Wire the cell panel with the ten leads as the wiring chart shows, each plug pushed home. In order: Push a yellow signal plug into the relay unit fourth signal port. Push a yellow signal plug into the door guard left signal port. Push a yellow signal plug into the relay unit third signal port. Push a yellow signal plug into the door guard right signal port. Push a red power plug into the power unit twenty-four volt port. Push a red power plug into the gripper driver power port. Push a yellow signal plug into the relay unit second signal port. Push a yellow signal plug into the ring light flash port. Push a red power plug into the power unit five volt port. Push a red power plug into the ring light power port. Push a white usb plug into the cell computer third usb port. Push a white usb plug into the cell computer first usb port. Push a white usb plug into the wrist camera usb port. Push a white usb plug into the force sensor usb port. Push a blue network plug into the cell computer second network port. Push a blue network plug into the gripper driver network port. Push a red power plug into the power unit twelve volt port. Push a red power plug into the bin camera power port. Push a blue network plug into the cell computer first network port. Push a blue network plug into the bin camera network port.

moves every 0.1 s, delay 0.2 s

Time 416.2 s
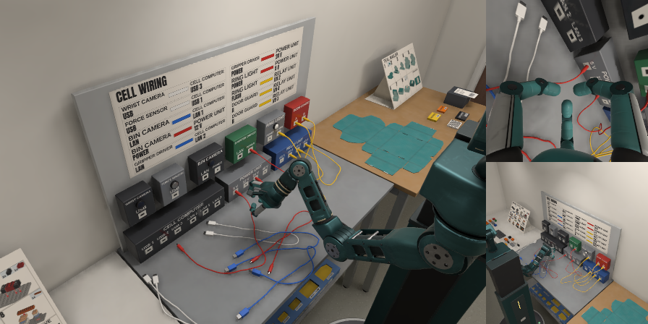C538 R511719472451572548537467587024t500480636i517510637m482510636e578714419

B501500500
B508500500
B522500500
B537500500
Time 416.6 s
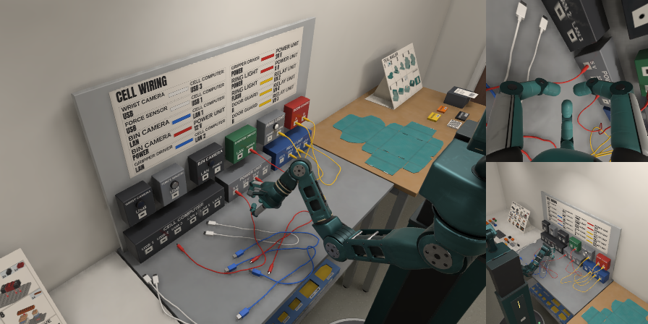C538 R511719472451573548537467587024t500480636i517510637m482510636e578714419

B548500499
B555500499
B557500499
B554500499
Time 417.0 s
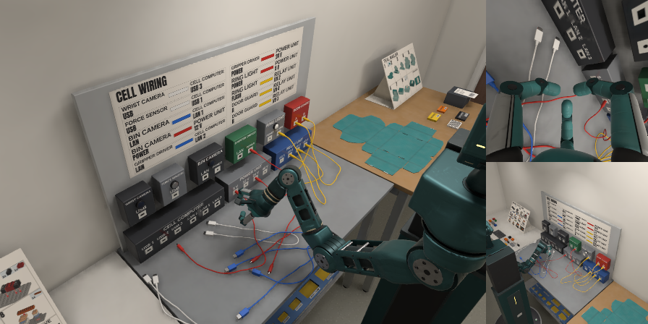C538 R499719459451573548537467587023t500480636i517510637m482510636e568714409

B546500499
B534500500
B519500500
hold
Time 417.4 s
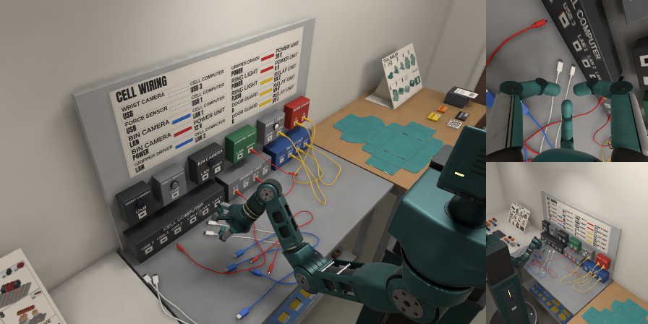C538 R484719443451573548537467587023t500480636i517510637m482510636e551714393

hold
hold
hold
hold
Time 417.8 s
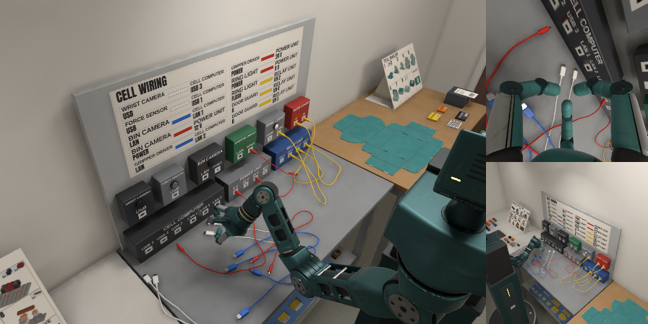C538 R482719442451573548537467587023t500480636i517510637m482510636e548714389

hold
hold
hold
hold
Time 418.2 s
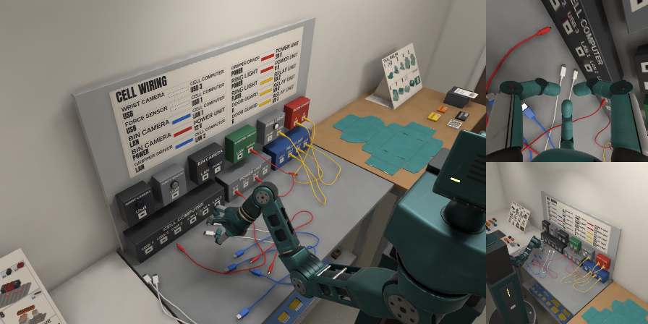C538 R482719442451573548537467587023t500480636i517510637m482510636e548714389

hold
R493502497
R485504494499500499500t500501500i499500500m501499500
R472507489497501496500
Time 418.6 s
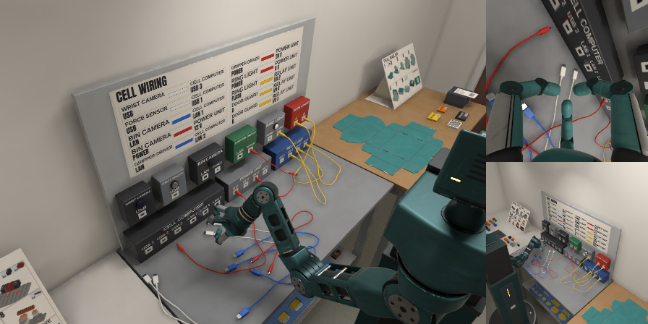C538 R482720442451573548537467587023t500480636i517510637m482510636e548714389

R461510484495501495500
R453514481495501494500
R450517482494501493500
R458523490496501495500
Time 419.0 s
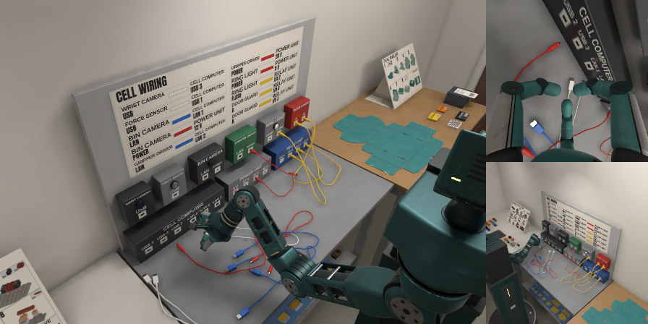C538 R468724436456578545536470588022t500481636i517510637m483510636e541710387

R471528499498501498500
R484524504
R493515505
R498507503
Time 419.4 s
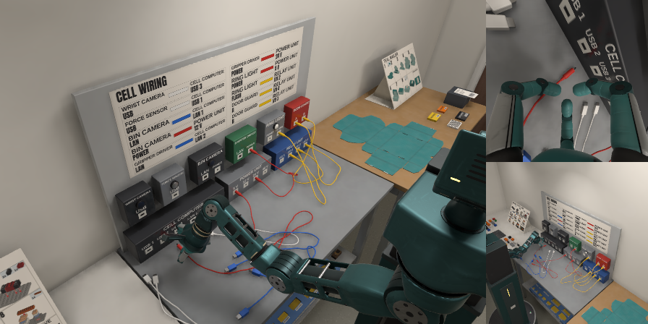C538 R452734432463583541535472589022t500481636i517510637m483510636e530701385

hold
hold
hold
hold
hold
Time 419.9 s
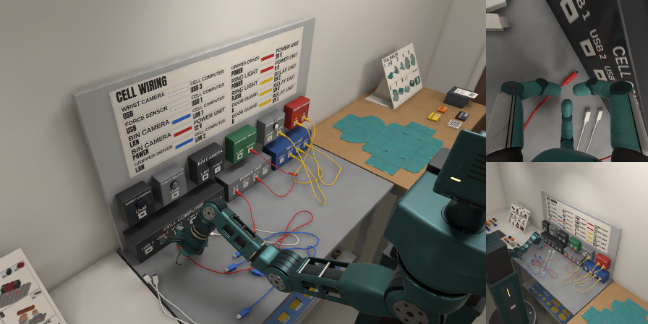C538 R451737433462583541536472589022t500481636i517510637m483510636e530701385

R497503503
R495507506
R493511508500499500500
R493513508
R495513506
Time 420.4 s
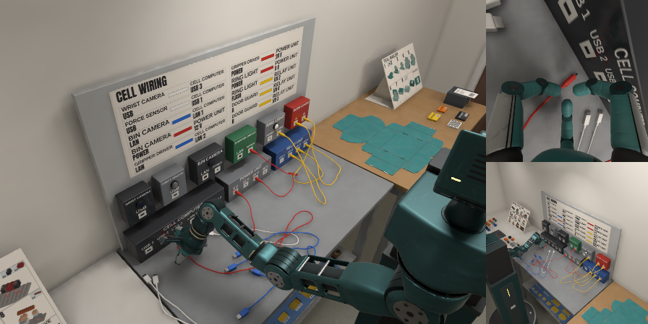C538 R450739435462583541535472589022t500481636i517510637m483510636e529699386

R497512504500500500500
R498509502
R499507500
hold
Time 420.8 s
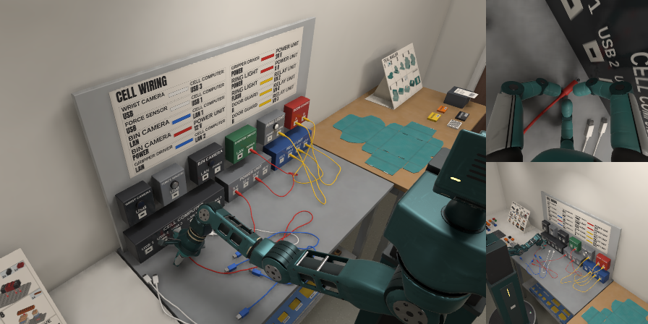C538 R448745437462583541535472589022t500481636i517510637m483510636e527695388

hold
hold
Rt500502500i498499500m502499500
Rt500504500i496497500m504498500
Rt500504500
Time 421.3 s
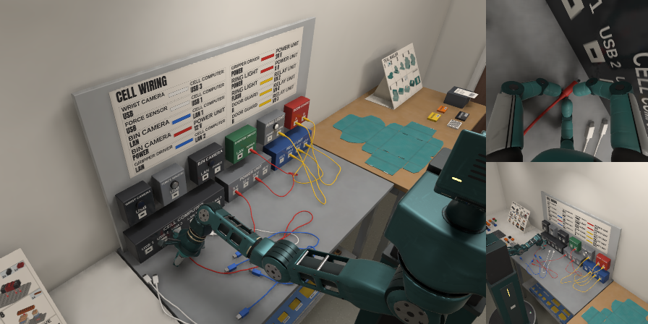C538 R447745437462583541535472589021t500481636i517510637m484509636e527694388

Rt500504501i495497500m504498501
R500504499t500504501i495497500m504498501
Rt500504500m504498500
R500503499t500505500i499500500m504497500
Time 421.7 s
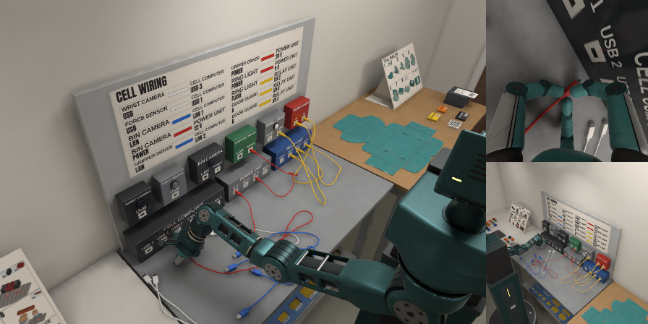C538 R448745437462583541535472589011t500486637i512507637m488507636e527694388

R500500499t500500499m501499499
R500495499t500503497i495497497m505497496
R501488499i495497496
R502483498t500505497i494497496m506497496
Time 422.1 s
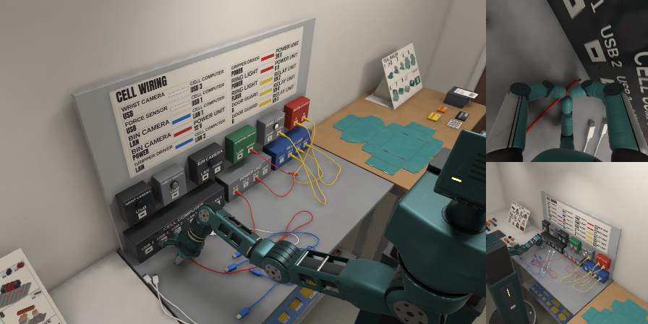C538 R448745437462583541535472589007t500488637i510506637m489506637e527694388

R504483497i496498498m506496496
R504484496t500506497m507496495
R502491497i496498498m507496495
R500497499t500506496i495497497m508495494
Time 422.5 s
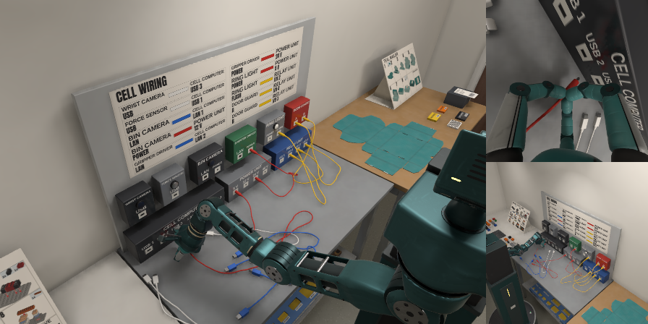C538 R449738436462583541535472589002t500489636i506503634m490506636e528695388

Rt500507495m509495493
Ri494497496m510494492
hold
Rt500508494i493496495m511493491
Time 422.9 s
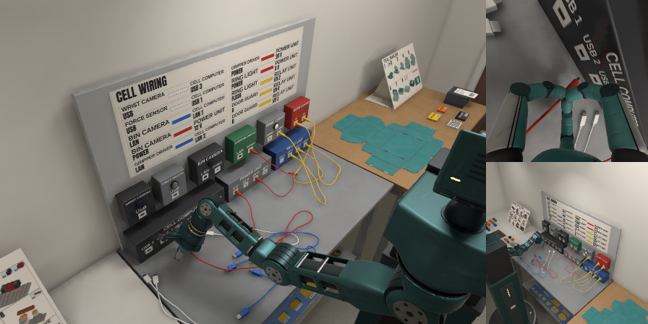C538 R449737436462583541535472589002t500490636i505503634m490506637e528696387

hold
Rt500510493i492495494m513493490
hold
hold
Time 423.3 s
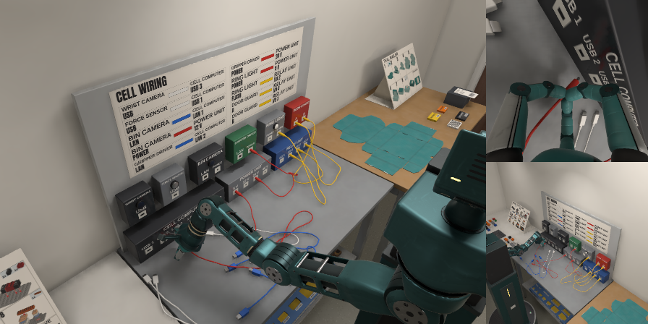C538 R449737436462583541535472589001t500490636i505503633m491505637e528696387

R503496498
R507490494501500501500
R512480488502500502500
R519470481503500502500
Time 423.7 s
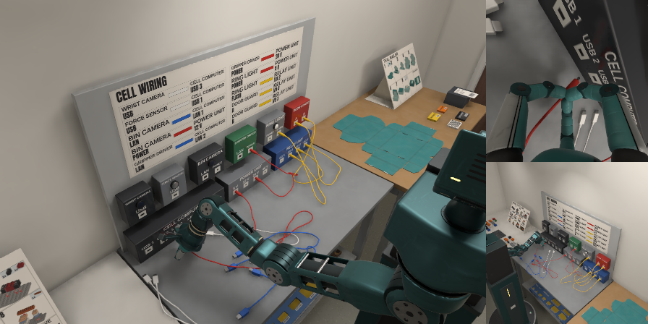C538 R450735435462583541535472589001t500490637i505503634m491505637e528697387

R525462476504500503500t500511492i490494492m514492488
R528458473505499505500t500512491i488493491m516491486
R529456473507500510500t500514490i487492489m517490484
R529455474508502515500
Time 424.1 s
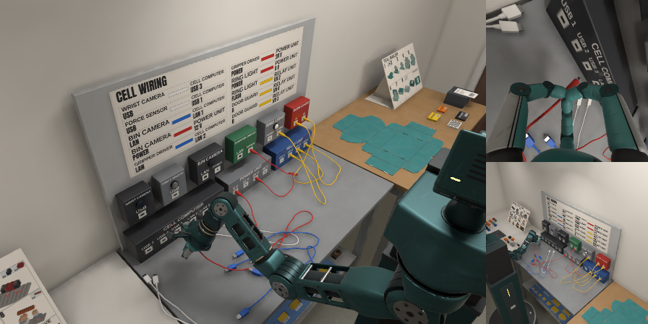C538 R459721427457578545536469588001t500490637i505503634m491505637e532706383

R529453477508503518500m518490484
R529451482508502520500
R528450488507501520500
R527448493506500520500
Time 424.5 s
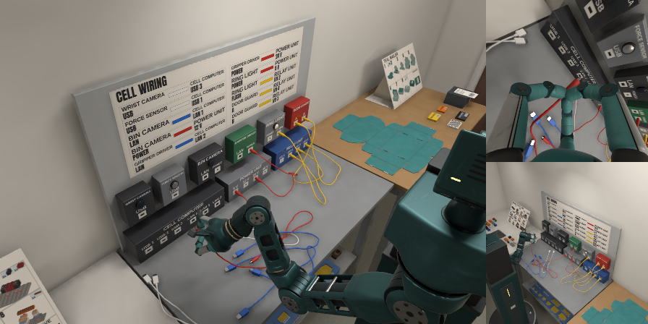C538 R471700417442560555546469583001t500490637i505503634m491505637e539715378

R526446498504498519500
R525445500503496517500
R523448501502495514500
R520454502501495510500
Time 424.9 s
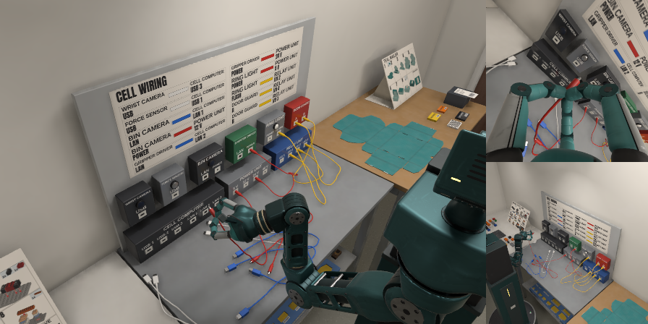C538 R483677414427537557552477582001t500490637i505503634m491505637e545716383

R515465502501496506500
R510477501500497503500t500512491i489493491m516491486
R505487500500498501500t500510492i491495493m513492488
hold
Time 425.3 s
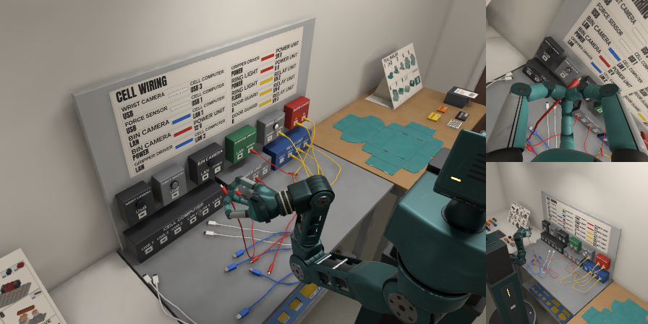C538 R490659415419526552550483585001t500490637i505503634m491505637e548707396

hold
Rm513492489
hold
hold
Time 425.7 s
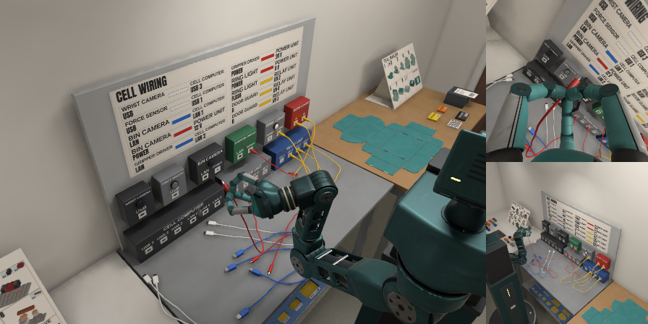C538 R491657415418526551548483586001t500490637i505503634m491505637e548705398

hold
hold
hold
hold
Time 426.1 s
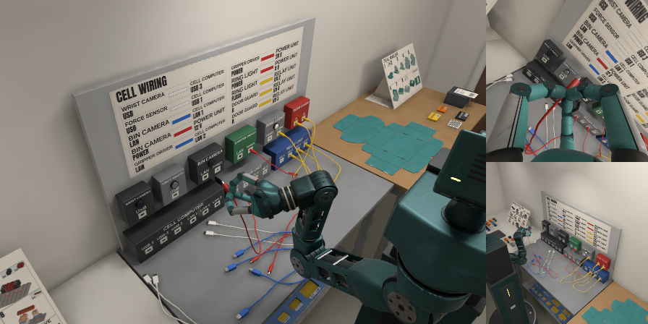C538 R491657415418526551548483586001t500490637i505503634m491505637e548705398

hold
hold
hold
hold
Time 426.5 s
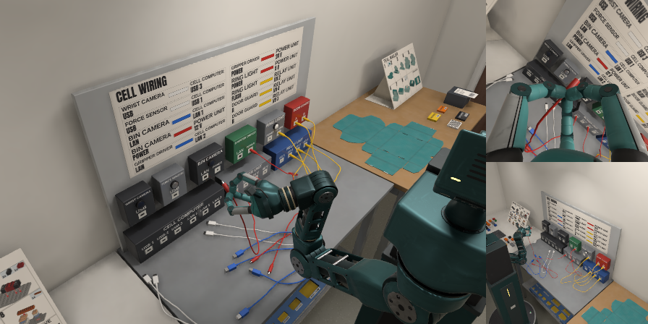C538 R491657415418526551549483586001t500490637i505503634m491505637e548705398

B497500500
B490500500
B481500500
B471500500
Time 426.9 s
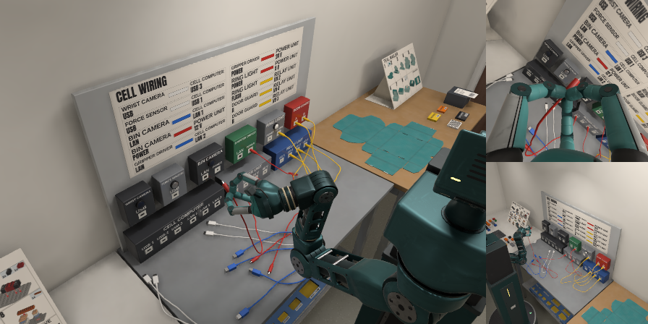C538 R491657415418526551548483586001t500490637i505503634m491505637e548705399

B462500500
B455500499
B449500499
B443500499
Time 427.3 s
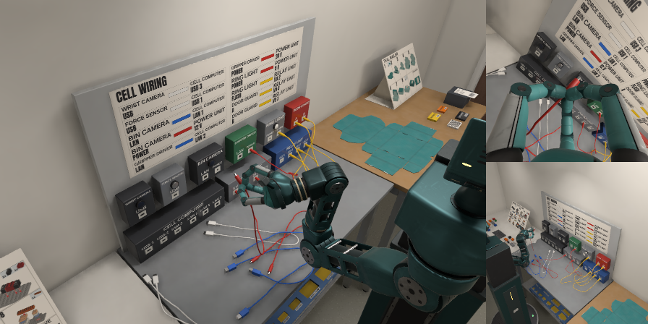C538 R501657425418526552549483586001t500490637i505503634m491505637e557705407

B438500500
B435500500
B432500499
B431500499
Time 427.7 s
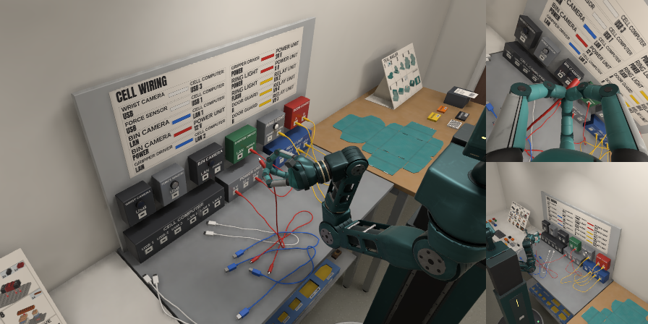C538 R519657444418526552549483586001t500490637i505503634m491505637e574705425

B431500499
B433500500
B437500500
B441500500
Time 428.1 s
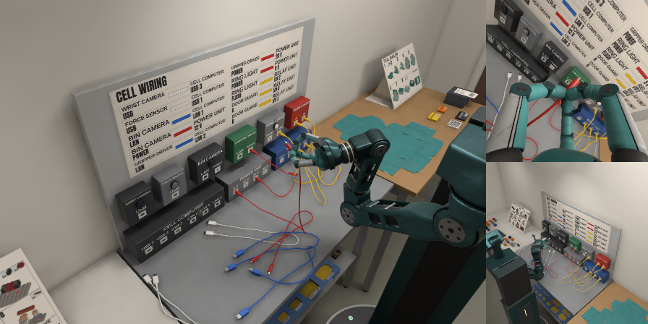C538 R541657466418526552549483586001t500490637i505503634m491505637e595705446

B445500499
B451500499
B459500499
B468500500
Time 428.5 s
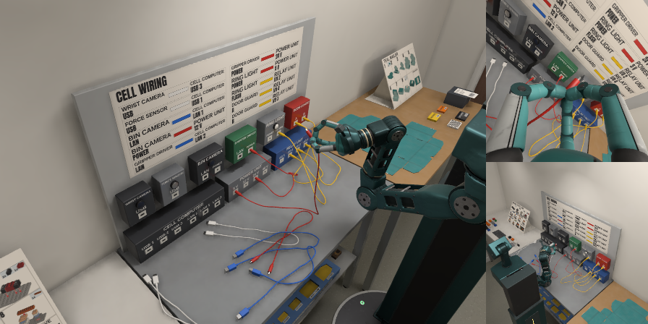C538 R559657484418526552549483586001t500490637i505503634m491505637e614705465

B476500500
B485500500
hold
hold
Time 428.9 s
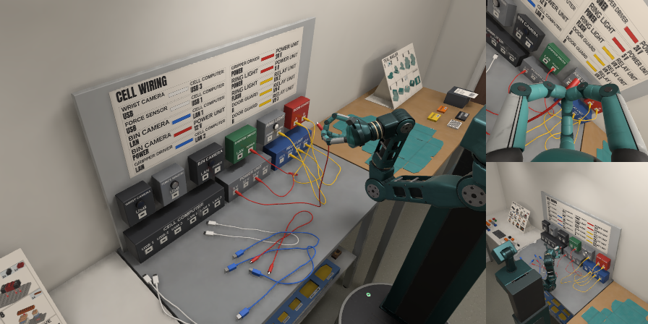C538 R568657493418526552549483586001t500490637i505503634m491505637e624705476

hold
hold
hold
hold
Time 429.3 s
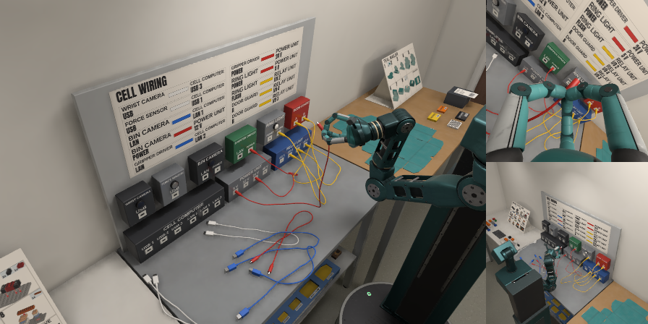C538 R568657493419526552549483585001t500490637i505503634m491505637e625705477

hold
hold
hold
hold
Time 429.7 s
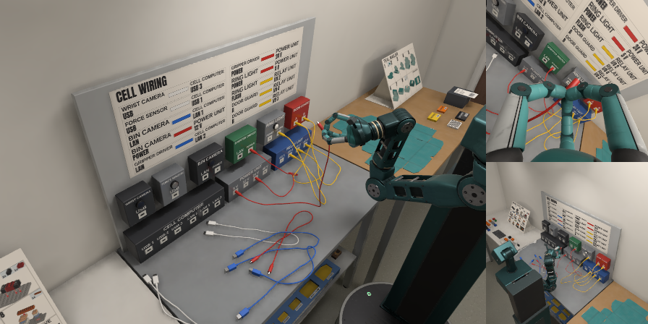C538 R568657494419526552549483585001t500490637i505503634m491505637e625705477

hold
hold
R500501500
R500507504500500499500
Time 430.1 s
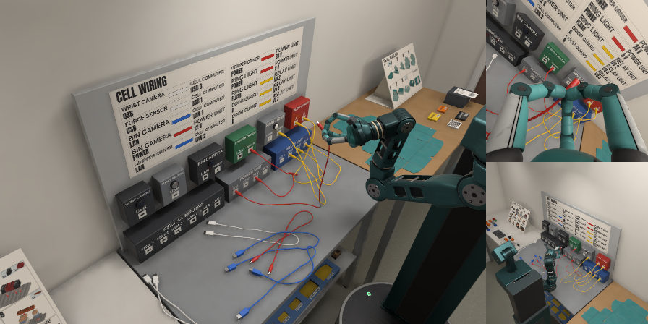C538 R568657494419526552549483585001t500490637i505503634m491505637e625705477

R499514509499500497500
R498525516499501494500
R497536522498501491500
R494543527497501488500
